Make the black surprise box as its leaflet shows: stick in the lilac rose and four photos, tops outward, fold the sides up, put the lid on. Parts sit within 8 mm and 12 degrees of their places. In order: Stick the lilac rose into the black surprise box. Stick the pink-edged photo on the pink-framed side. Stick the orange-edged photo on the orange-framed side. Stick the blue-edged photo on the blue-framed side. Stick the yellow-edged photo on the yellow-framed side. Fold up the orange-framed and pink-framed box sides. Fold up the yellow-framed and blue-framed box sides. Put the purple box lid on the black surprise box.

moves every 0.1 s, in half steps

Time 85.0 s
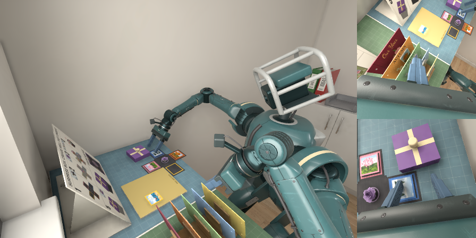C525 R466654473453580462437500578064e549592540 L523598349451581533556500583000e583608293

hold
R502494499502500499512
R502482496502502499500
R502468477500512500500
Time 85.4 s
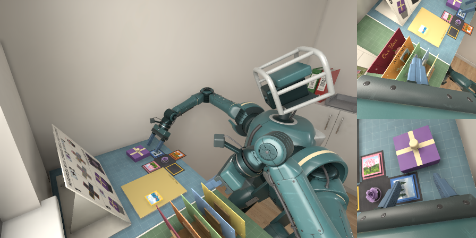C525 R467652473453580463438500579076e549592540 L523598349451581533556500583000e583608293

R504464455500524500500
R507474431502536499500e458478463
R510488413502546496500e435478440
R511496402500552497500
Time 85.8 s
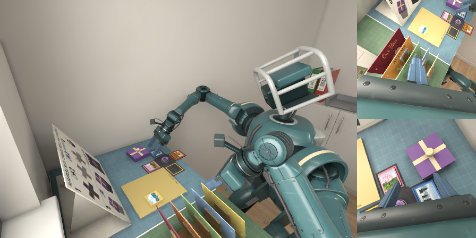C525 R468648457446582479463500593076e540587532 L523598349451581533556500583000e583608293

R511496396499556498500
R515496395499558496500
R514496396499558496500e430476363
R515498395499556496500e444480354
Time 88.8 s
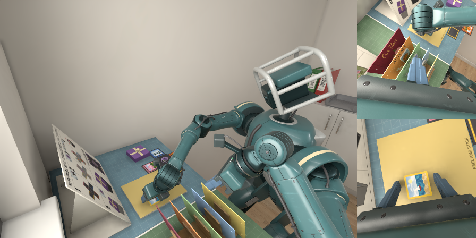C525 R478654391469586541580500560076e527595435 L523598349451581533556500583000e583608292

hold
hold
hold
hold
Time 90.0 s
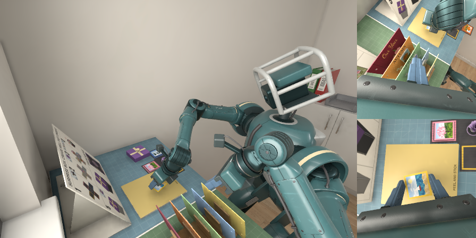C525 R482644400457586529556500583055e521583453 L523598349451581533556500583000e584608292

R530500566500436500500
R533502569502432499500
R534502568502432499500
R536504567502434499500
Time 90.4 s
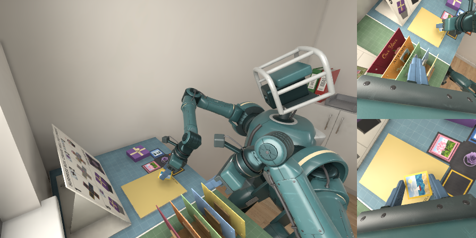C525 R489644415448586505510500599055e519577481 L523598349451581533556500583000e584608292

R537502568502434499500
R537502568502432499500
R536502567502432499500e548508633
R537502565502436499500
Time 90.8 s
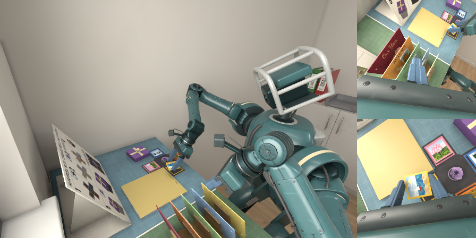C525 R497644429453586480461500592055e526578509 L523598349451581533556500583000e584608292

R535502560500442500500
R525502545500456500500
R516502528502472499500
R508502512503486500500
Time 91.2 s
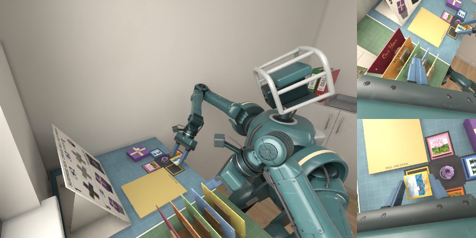C525 R502645437460586467437500578055e536583527 L523598349451581533556500583000e584608292

R501500504
hold
hold
R493516495
R487534490500502500500
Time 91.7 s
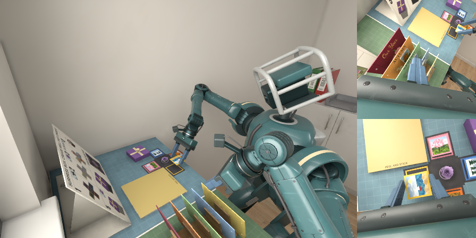C525 R502646437460586467436500577055e536584527 L523598349451581533556500583000e584608292

R481546487e479514481
R481544487500502500500e479512478
R488532492e487508488
R496518498
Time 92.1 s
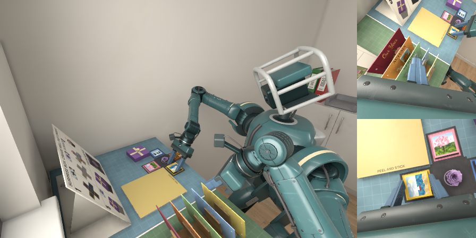C525 R498654435460586468437500578055e532586523 L523598349451581533556500583000e583608293

R500508500
hold
hold
hold
R500500500500500500510
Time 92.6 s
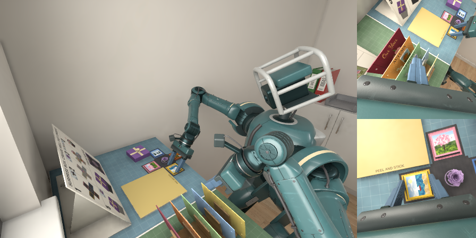C525 R498655435460586468437500578055e532587523 L523598349451581533556500583000e583608293

R500500500500500500509
hold
hold
hold
R500496500
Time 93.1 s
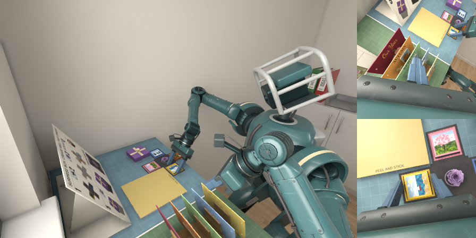C525 R498655435460586468437500578064e532587523 L523598349451581533556500583000e583608293

R500490500
R500486500
R502484496
R514490483
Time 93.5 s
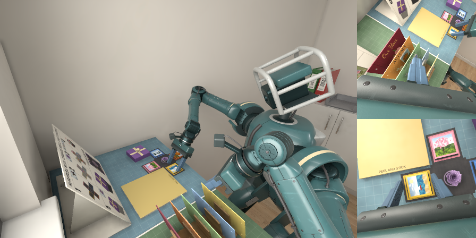C525 R498653434460586468437500578064e532586523 L523598349451581533556500583000e583608293

R525496468
R528502465
R522506471
R513512484
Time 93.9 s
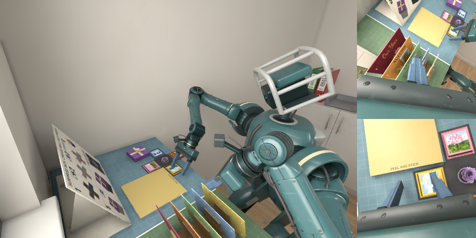C525 R504653428460586468437500578064e529585518 L523598349451581533556500583000e583608293

R503514495
R500512500
R500510500
hold
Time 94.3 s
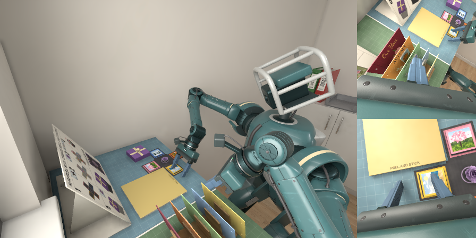C525 R504655427459586468437499578064e528586517 L523598349451581533556500583000e583608293

R500506500499500498500
hold
hold
R500496500499500498460e503488500
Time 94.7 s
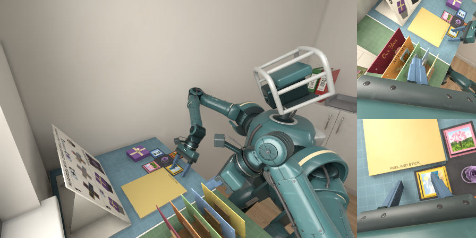C525 R504655427459585468437500578064e528586517 L523598349451581533556500583000e583608293

R498486501499498498460e506486500
R489468499500492500460
R474458501498484501460
R450460500498470501460
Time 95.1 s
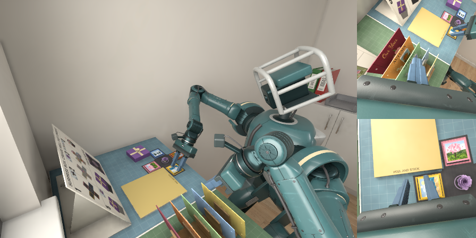C525 R500648427462585464431500572029e530583519 L523598349451581533556500583000e584608292

R430470502498456501467
R420476502497448503500
R418480502496446501500
R419482501496448501500
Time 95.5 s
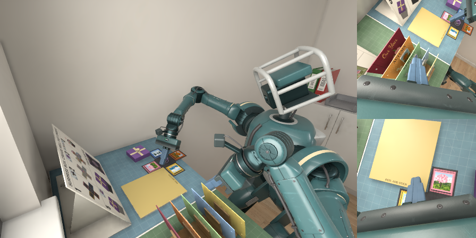C525 R485644428475584452412501547000e531586521 L523598349451581533556500583000e584608292

R425484501497448503500
R442488502495458504500
R462492501496472501500
R480496501498486501500
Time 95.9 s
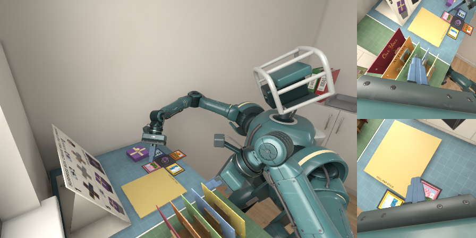C525 R472641428491582444402501518000e526591516 L523598349451581533556500583000e584608292

hold
hold
R500500500500500500500
Le515486493
Le534468484
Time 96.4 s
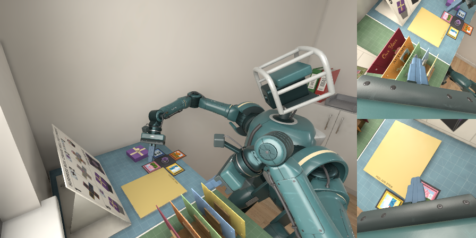C525 R471641428491582444401501517000e526592515 L523598349451581533556500583000e585607292

L501500502e537462484
Re500498500 Le536462487
Le536464490
Le529468494
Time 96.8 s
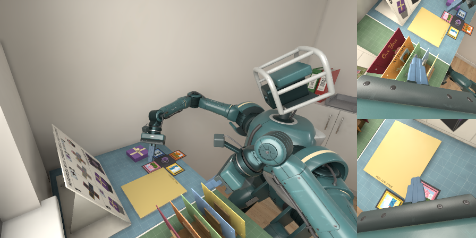C525 R471641428491582444401501517000e526592515 L523598349451581532556500583000e592599289

Le529470494
Le526470496
Le526472496
Le524474498
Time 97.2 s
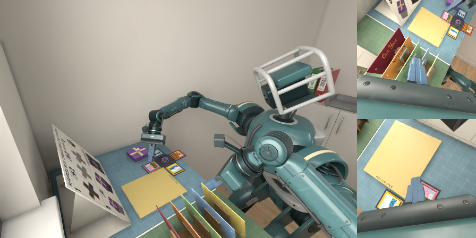C525 R471641428491582444401501517000e526592515 L523598349451581533556500583000e598593288

L500500500e518476500
Le518478500
Le520474502
Le517478501
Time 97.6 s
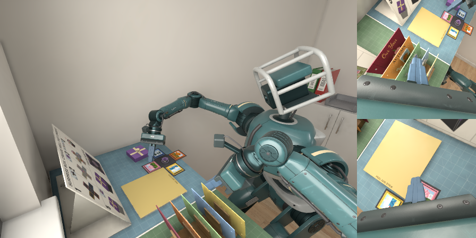C525 R471641428491582444401501517000e526592515 L523598349451581533556500583000e602587289

Le515478503
Le518476503
Le517476504
hold
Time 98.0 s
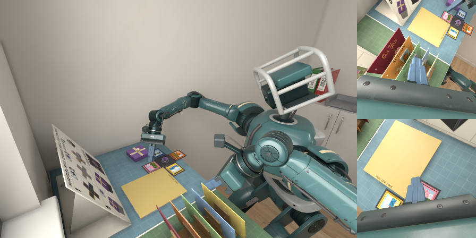C525 R471641428491582444401501517000e526592515 L523598349451581532556501583000e605582289

hold
hold
B500499498
B500497488
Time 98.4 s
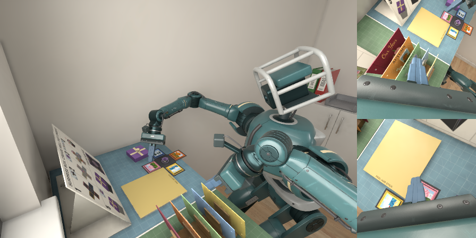C525 R471641429491582444402501517000e526592516 L523598350451581533556500583000e605582289

B501494471
B502491454
B502489443
B502488440
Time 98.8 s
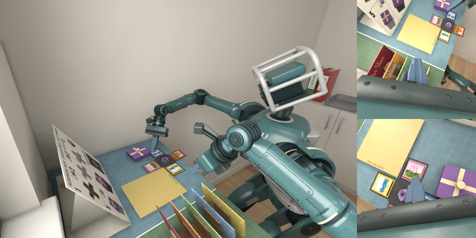C525 R472641449484582445404501529000e536592529 L513598364455581538565500576000e588582295

B502489445
B501492458
B501496476
hold
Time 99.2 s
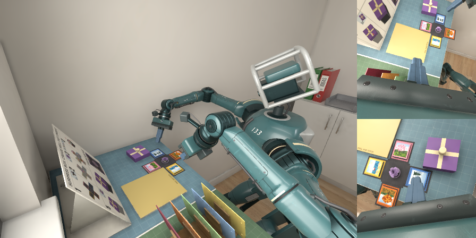C525 R475641471477582447409501541000e550592542 L506598382461581544575501566000e571582303

hold
hold
hold
hold
hold
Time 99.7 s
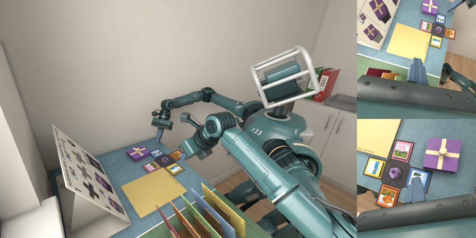C525 R475641470477582447409501541000e549592541 L506598381460581544575501567000e571582303

R498518494 L480504520495500494500
R495536485 L460510542488502489500
R492554481 L441516561483502486500
R493558480 L433518570480502483500
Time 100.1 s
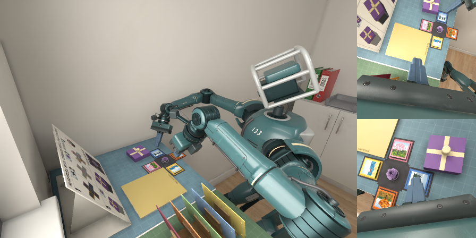C525 R474646468477582448409501541000e547594540 L500599387465585539575500566000e560574310

R494550487500500503500 L427518575479502481500
R496536493 L427518575480502483500e413454611
R499518496 L438514566483502486500
L452510552485502489500
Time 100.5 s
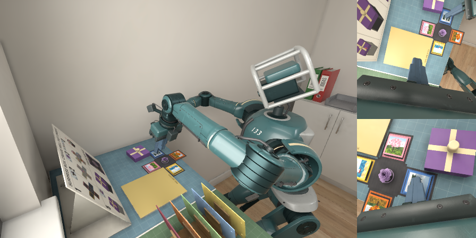C525 R473655466476582447409500541000e546598538 L484603404479595525576500565000e542565333

L472508526
L489502509
R502506499
L500500500500500500500
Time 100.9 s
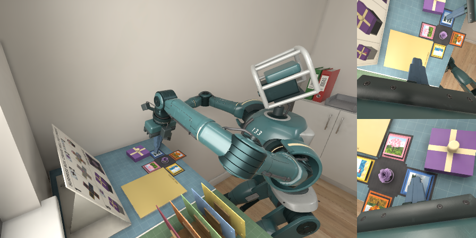C525 R473655466476582447409499541000e546598538 L480604408482596522577500564000e538564339

hold
L497500500
R503498500 L489504509497500497500
R506488500503496497500 L478508521493500495500
R520478502507486496500 L462514538488502492500
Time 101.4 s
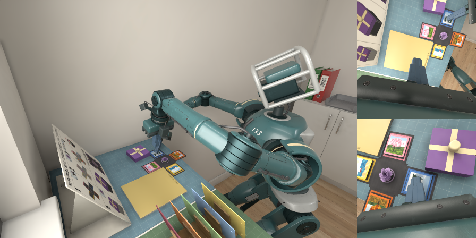C525 R474654466478582448408500540000e546597538 L478605410484597519577500564000e536564343

R535472504512476495500 L449520551484502487500
R556482510520462493500 L446536557483502486500
R569492513529450494500 L449552551485502489500
R576498512533446496500e500468494 L458572541488500492500
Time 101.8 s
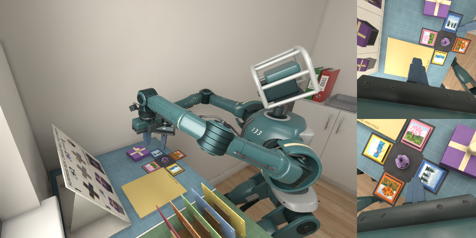C525 R485650467493590456401500514000e546593538 L467612421494599508578500563000e527568367

R575498515533444498500 L468588530491500492500
R575498517531444500500 L472596526493500495500
R574500516531444502500 L474600522495500497500
R571498516531444508500 L479598518495500497500
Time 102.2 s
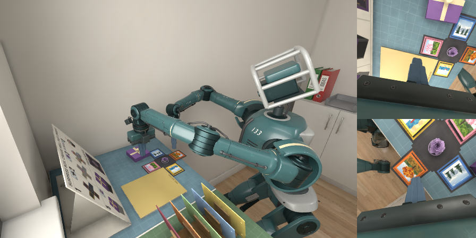C525 R501650471506597478404500473000e547588538 L461632426499600502578499563000e522580380

R567498517530446511500 L485592516495500497500
R558506516526454512500 L491578511
R546512511519462510500 L495562504
R529514504511476507500 L497538500
